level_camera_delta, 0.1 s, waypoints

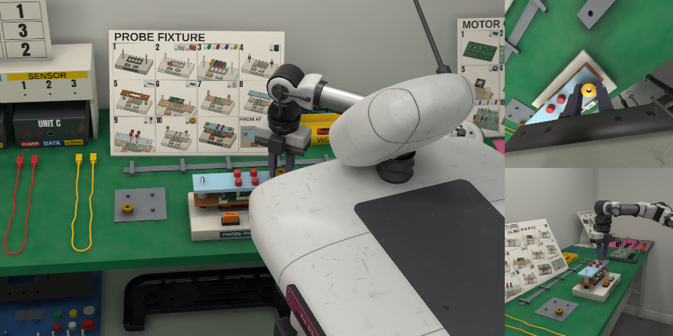R 96 1094 1463, 0 100 0, 92 0 -40, 25. Camera 1205, 2 60 80, 100 -3 0

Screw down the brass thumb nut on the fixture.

R500499500500498500497
